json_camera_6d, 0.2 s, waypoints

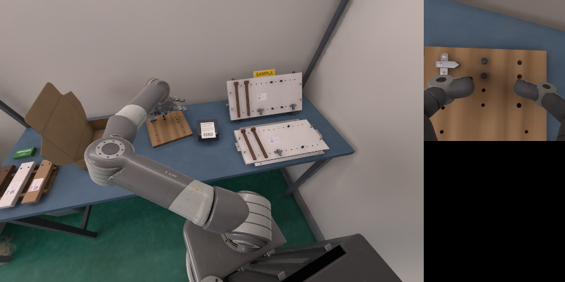R -282 -179 960, -17 16 97, 92 -33 21, 47, tips 0 -36 158, 30 124 157, 0 34 160, -30 124 157. Base. Head -23 53. Camera 747, 0 -61 -79
{"arm": {"position": [-0.282, -0.179, 0.960], "rotation": [-0.351, -0.931, 0.095, 0.921, -0.326, 0.213], "gripper": 0.047, "thumb": [0.000, -0.036, 0.158], "index": [0.030, 0.124, 0.157], "middle": [0.000, 0.034, 0.160], "ring": [-0.030, 0.124, 0.157]}, "base": [0.000, 0.000, 0.000], "head": [-0.398, 0.919]}

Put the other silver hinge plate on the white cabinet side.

{"arm": {"position": [-0.324, -0.172, 0.967], "rotation": [-0.389, -0.893, 0.226, 0.915, -0.346, 0.208], "gripper": 0.047, "thumb": [0.000, -0.036, 0.158], "index": [0.030, 0.124, 0.157], "middle": [0.000, 0.034, 0.159], "ring": [-0.030, 0.124, 0.157]}, "base": [0.000, 0.000, -0.001], "head": [-0.396, 0.919]}
